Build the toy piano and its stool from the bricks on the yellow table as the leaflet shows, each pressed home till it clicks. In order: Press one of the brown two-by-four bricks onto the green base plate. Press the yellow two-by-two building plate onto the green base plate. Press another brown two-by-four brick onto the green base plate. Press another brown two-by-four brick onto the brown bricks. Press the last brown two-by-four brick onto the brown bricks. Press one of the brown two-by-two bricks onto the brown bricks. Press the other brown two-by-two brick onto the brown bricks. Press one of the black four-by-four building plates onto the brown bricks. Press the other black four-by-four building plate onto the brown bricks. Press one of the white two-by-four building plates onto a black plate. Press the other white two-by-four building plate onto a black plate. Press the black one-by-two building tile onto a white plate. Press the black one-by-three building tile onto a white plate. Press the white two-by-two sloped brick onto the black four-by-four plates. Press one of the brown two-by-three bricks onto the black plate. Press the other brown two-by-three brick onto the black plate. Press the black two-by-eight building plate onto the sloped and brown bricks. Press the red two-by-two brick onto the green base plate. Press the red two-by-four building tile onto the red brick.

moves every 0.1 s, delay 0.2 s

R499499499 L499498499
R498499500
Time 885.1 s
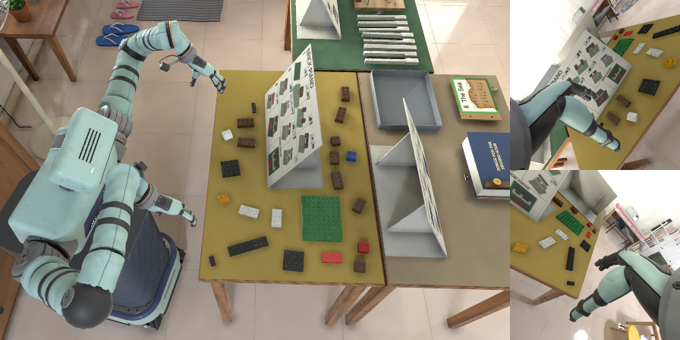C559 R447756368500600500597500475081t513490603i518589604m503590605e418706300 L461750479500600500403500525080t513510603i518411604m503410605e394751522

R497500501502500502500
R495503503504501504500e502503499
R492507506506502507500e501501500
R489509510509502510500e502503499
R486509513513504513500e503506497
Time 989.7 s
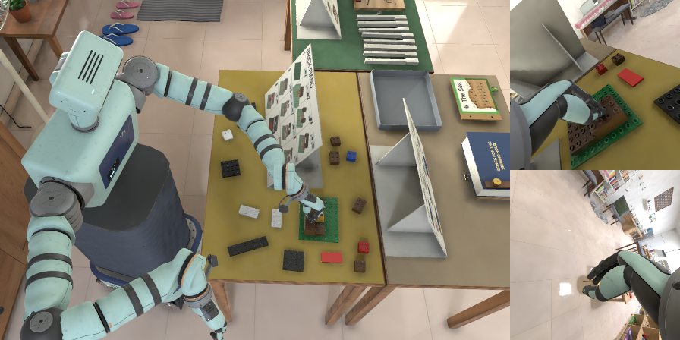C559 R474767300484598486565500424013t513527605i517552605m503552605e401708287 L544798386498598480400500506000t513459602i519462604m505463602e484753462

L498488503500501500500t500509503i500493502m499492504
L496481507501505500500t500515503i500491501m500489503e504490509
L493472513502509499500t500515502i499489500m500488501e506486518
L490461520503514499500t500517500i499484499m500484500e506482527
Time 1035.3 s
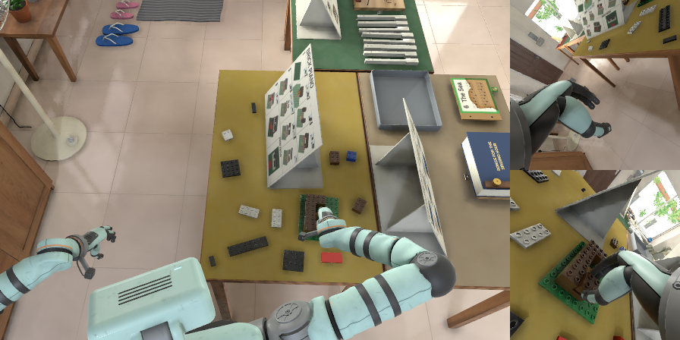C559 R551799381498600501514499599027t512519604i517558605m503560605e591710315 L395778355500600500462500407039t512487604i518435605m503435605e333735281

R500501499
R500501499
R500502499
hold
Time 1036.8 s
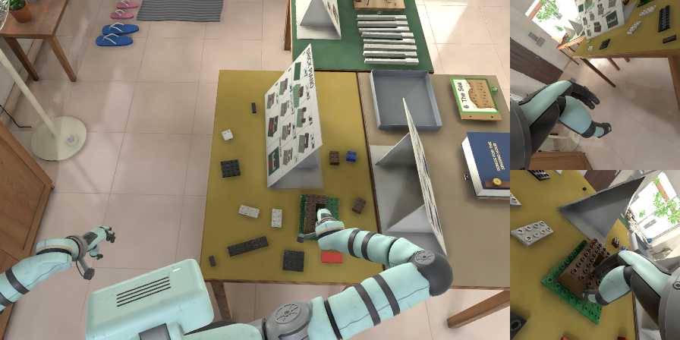C559 R551801381499600502514498599025t511521604i515558605m503559605e591712317 L395778355501600500462500407039t512487604i518435605m503435605e333735281

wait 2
R501505499t502518495i501488497m500494499
R501503499t499500500i500499500m500499500
R501501499t500499500i500501500m500501500
R501499499t500499500i499502500m500502500
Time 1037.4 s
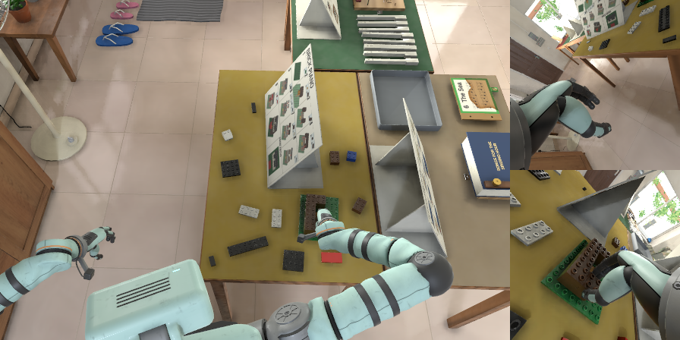C559 R551801381499600502514498599026t511520604i516558605m503559605e591712317 L395778355501600500462500407039t512487604i518435605m503435605e333735281

Rt500499500i499502500m500502500
R501497498t500498500i500502500m500503500
R500494499t501494500i501505500m500506500
R500490499t501495500i502505500
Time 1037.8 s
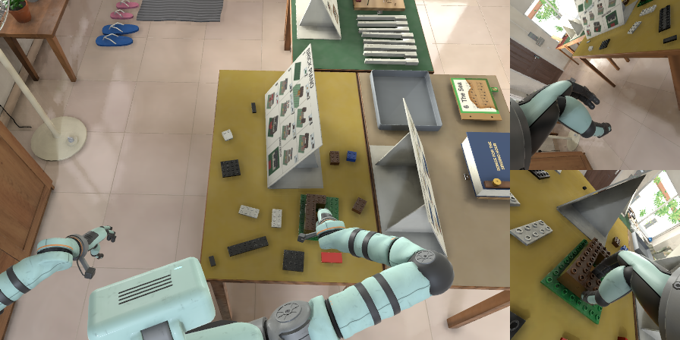C559 R551802381498600501514499599031t511518604i515561605m503561605e591712317 L395778355500600500462500407039t512487604i518435605m503435605e333735281

R500486499t501497500i502503500m500502500
R500484499t501500500m500499500
R500489499
R499495499
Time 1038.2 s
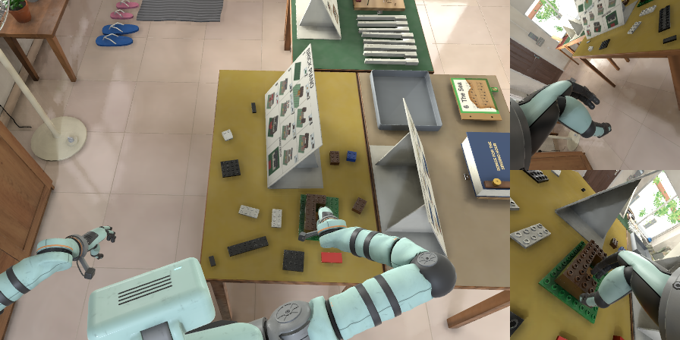C559 R551798381499600501514499599040t512513604i517565605m503566605e591710315 L395778355500600500462500407039t512487604i518435605m503435605e333735281

hold
hold
hold
Rt500497501i500503501m500496499
Rt500490501i498511501m501483490
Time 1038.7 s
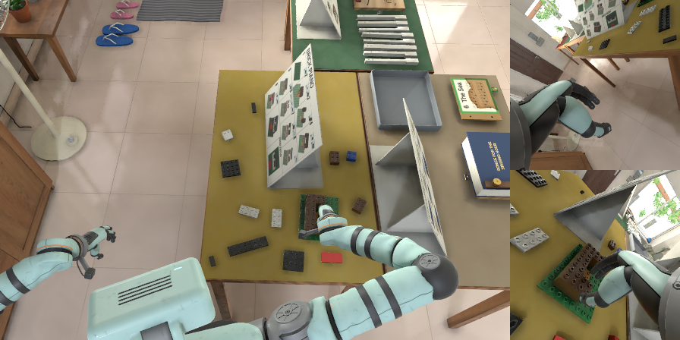C559 R551795381499600501514499599039t512514604i517565605m503565605e591708314 L395778355500600500462500407039t512487604i518435605m503435605e333735281

Rt501482500i497517500m501473473
Rt501480498i496518498m502478465
Rt500484498i497514497m501488471
Rm501497485
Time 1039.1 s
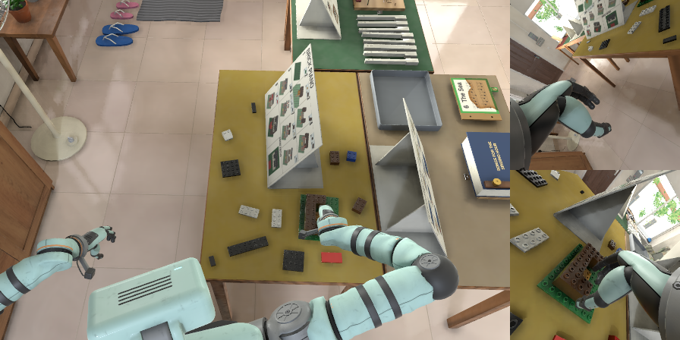C559 R551795381499600501514499599044t512505605i516575606m504548594e591708314 L395778355500600500462500407039t512487604i518435605m503435605e333735281

Rm500498494
Ri500501500m500500496
hold
hold
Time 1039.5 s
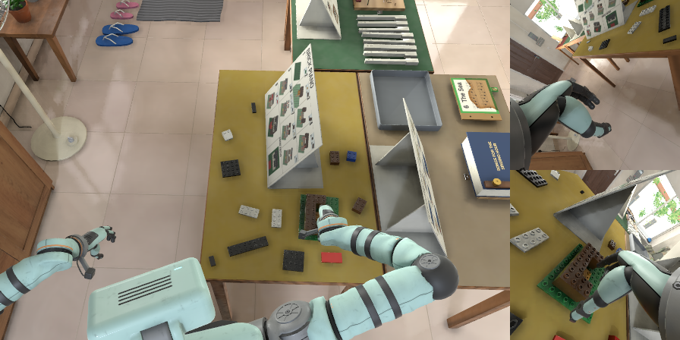C559 R551795381499600501514499599061t512489603i513589604m505536565e591708314 L395778355500600500462500407039t512487604i518435605m503435605e333735281

R500497499
R498496499t501503501i500497501
R488494501500499501500t501505501i500495501
R475492503500498502500t500505501
